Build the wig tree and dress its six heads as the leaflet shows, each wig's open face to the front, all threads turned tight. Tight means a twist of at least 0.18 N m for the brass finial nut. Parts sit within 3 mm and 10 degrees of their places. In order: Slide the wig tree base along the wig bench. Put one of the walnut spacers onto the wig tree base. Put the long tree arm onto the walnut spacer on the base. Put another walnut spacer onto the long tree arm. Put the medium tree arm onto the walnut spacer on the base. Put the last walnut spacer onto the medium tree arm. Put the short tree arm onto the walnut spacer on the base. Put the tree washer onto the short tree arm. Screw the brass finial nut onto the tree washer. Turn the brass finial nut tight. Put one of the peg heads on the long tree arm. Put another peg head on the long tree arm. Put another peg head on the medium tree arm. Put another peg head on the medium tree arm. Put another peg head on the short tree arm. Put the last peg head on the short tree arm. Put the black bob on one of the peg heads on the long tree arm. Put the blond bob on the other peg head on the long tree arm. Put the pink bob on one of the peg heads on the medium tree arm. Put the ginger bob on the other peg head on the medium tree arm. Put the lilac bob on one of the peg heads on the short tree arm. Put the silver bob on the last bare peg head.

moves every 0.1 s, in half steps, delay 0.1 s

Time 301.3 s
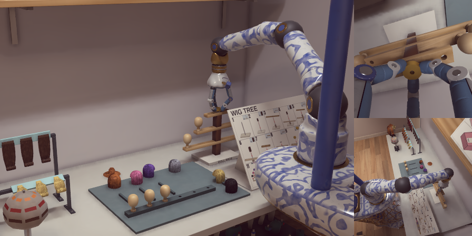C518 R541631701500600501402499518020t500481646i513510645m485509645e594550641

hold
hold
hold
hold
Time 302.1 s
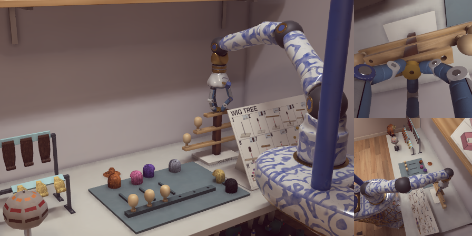C518 R541631701500600501402499519020t500481646i513510645m485508645e594550641

hold
hold
Rt501526485i474483480
hold
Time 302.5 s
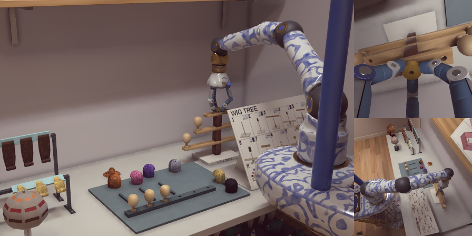C518 R542631701500600501402499519020t500481646i513510645m485508645e594550641

hold
hold
Ri475482481m522477481
hold
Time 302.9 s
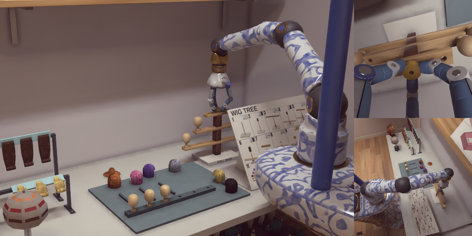C518 R542631701500600501402499519020t500480646i513510645m484508645e594550641

Ri476483482m522477482
R502502501t501525486i477483483m520478483
R502498501t500521489i481485487m518481486
Rt500509496i491493495m508492495
Rt500499500i499500500m501500500
Rt500499500i501501500m499500500
Rt500499500m499500500
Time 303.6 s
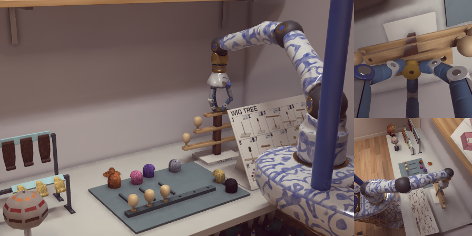C518 R542631701500600501402499519023t500479646i514510646m484509646e595550641

R500500500t500498499i501501499m498500499
Rt500496500i504502500m496502500
Rt500494500i507503500m494503500
Rt500496501i507502501m495503501
Rt500499501
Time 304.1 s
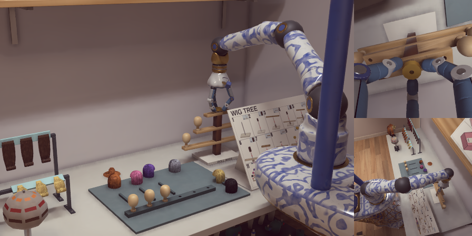C518 R542631701499600501402499519031t500475646i518512646m480511646e595550641

hold
R500498500
R500494500m500501500
hold
hold
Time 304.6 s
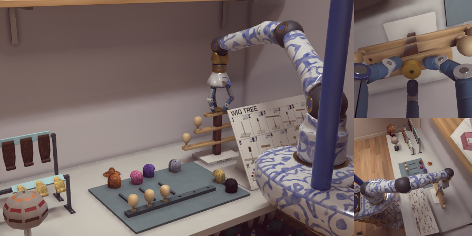C518 R542631701499600501402499519037t500474647i523513646m477513646e595550641

Rt500499500
hold
Rt500498499i502501500m499501500
R499498502500510500500t500493499i507504500m494504500
R499498502500524500500t500492500i507504500m493504500
R499500502500534500500
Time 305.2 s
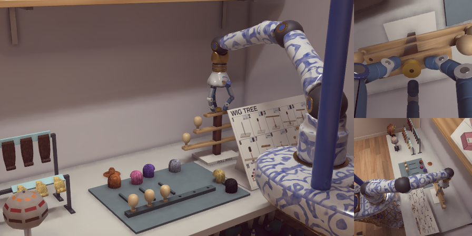C518 R542630701499600501402499522041t500471646i525514646m476514646e594550641

R499500502500536500500
R499498502500536500500
R499498502500536500500
R501498503500534500500
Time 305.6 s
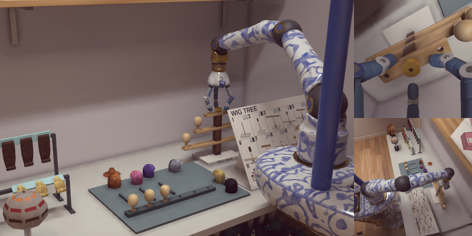C518 R541630701499600501411499546054t500465647i530517646m470517646e593549640

R501498503500534500500
R500500500500536500500
R499500502500536500500
R499498502500534500500
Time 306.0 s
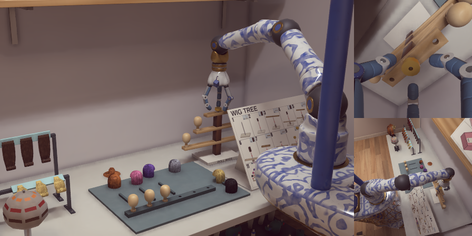C518 R542630702499600501424499565054t500465647i530517646m470517646e591549640

R499498502500532500500
R500498500500522500500
hold
hold
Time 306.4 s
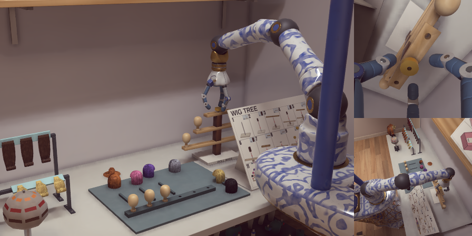C518 R541630702499600501443499582054t500465647i530517646m470517646e590548639

R500510500
R500520500
R500524500e505512508
R500520500
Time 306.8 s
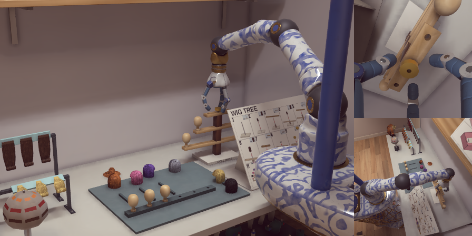C518 R541632702499600501444499583054t500465647i530517646m470517646e590549640

R500512500
hold
R500500500
Rt500503500i498499500m502499500
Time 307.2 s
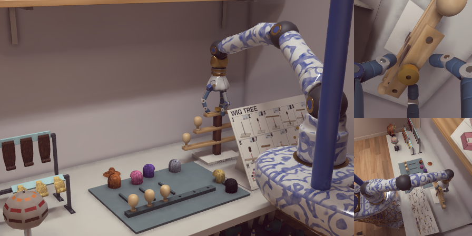C518 R541635702500600501444499583054t500465647i530517646m470517646e591551641

Rt500505500i496498500m504498500
Rt500505500
Rt500505500i496498500m504498500
Rt500505500i496497500m504498500
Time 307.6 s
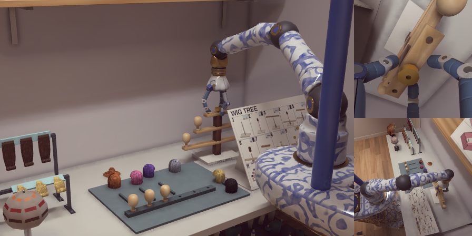C518 R541635702499600501444499583047t500469647i527516646m473516646e591551641

Rt500505500m504498500
Rt500505500i496497500m504498500
Rt500502500i496498500m503498500
Rt500499500i496497500m504497500
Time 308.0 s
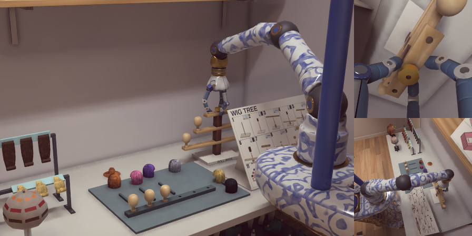C518 R541635702499600501444499583037t500474647i523514647m477514646e591551641

Rt500499500i496497500m499500500
Ri495496500
Ri495496500
Ri495496499
Rt500505498i495495497m505497498
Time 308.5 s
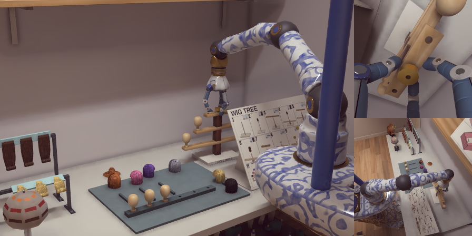C518 R541635702499600501444499583036t500473647i519513648m477514647e590551641

Rt500512496i487491493m513492495
Rt500518493i480487488m520488490
Rt500519492i481485488m518488491
Rt500520491i486485490m512488493
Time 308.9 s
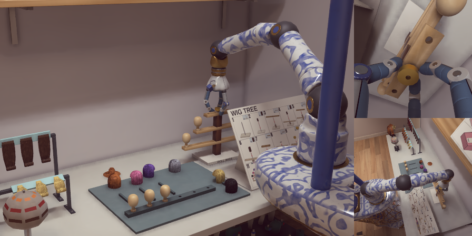C518 R541635702499600501444499583022t500475646i509512644m488512643e590551641

Rt500519492i489486491m510489494
Rm508489494
Ri491487492
Rt500514494i493492495m506493496
Rt500505499i498497499m502497499
Rt500499500i501500500m499500500
Rt500499500i502500500m498501500
Rt500498499i502501500m498501500
Rt500498499i503501500m497501500
Rt500495500i509503502m492503502
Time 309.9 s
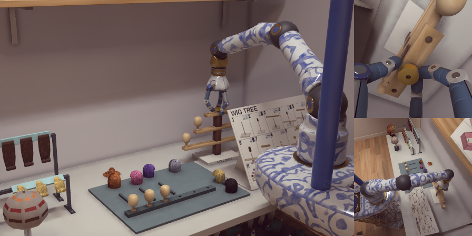C518 R541635702499600501444499583022t500473647i507512642m491512642e591551641

Rt500493500i520507503m483505504
Rt500495500i521505503m483504504
Rt500499500i514502502m488502503
R500496500t500499500i507500501m494501501
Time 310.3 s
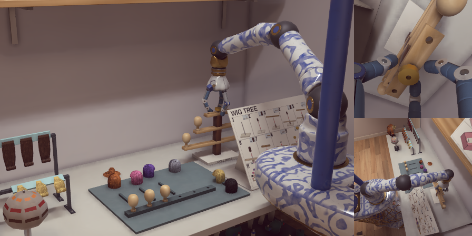C518 R541635702499600501444499583039t500467647i518516645m480515644e591551641

R500486500t500495500i507502501m492503501
R500476500500502500500t500492500i508504500m491504500
R501474498500512500500t500493500i507503500
R503480499500526500500
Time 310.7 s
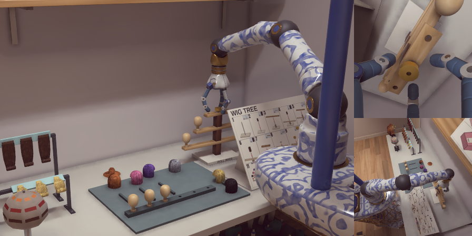C518 R541633702499600501444499583056t500464647i531518646m470518647e591549640

R507488498500538500500m498501500
R508496497498544499500
R508500497498548499500
R508500497500548500500
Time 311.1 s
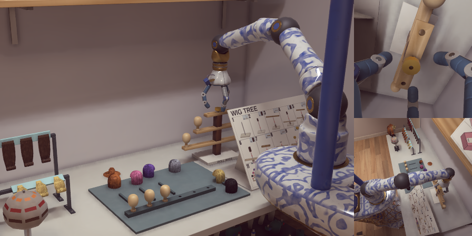C518 R542629702500600500467499594067t500458647i536521646m464521646e590547639

R510500497500548500500
R508500497500548500500
R508502497500548500500
R508502497501548498500
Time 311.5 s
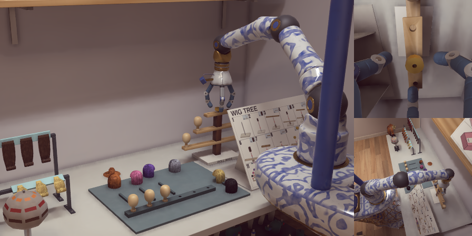C518 R544629701499600500502500600068t500458647i536521646m464521646e590545637

R506500496500548500500
R508500497500548500500e504492495
R510500497500548500500
R510500497500548500500
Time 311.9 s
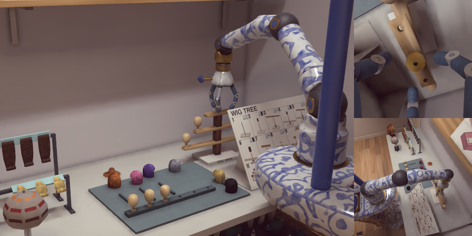C518 R545630700500600500538500593068t500458647i536521646m464521646e589543636

R506500496500544500500
R506500496500538500500
R505500498500522500500
R501500498500508500500
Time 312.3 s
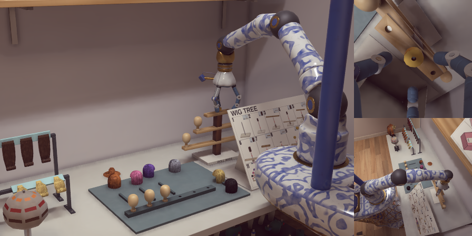C518 R547630700500600500563500578068t500458647i536521646m464521646e589541634

R500500500
hold
R500502500
R500510500
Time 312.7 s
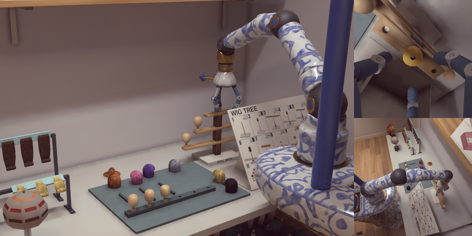C518 R547630700499600501568500573068t500458647i536521646m464521646e589541634

R500518500
R500522500
R498520499500502500500
R499512497500512500500
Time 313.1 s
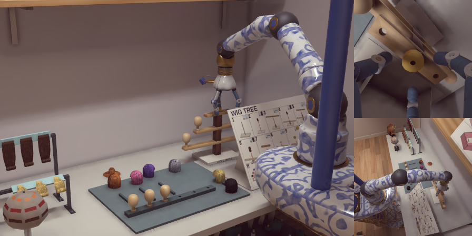C518 R547634699500600500568500573068t500458647i536521646m464521646e588542635

R499504497500522500500
R499500497501518498500
hold
hold
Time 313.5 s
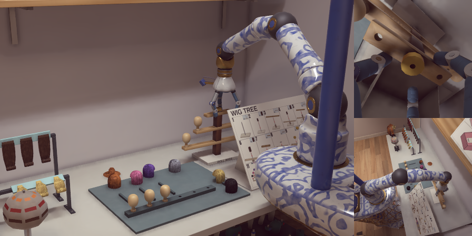C518 R547635699500600500576500565068t500458647i536521646m464521646e587543635

hold
R500500500500502500500
R500500500500506500500
R501500498500506500500
R501498498500506500500
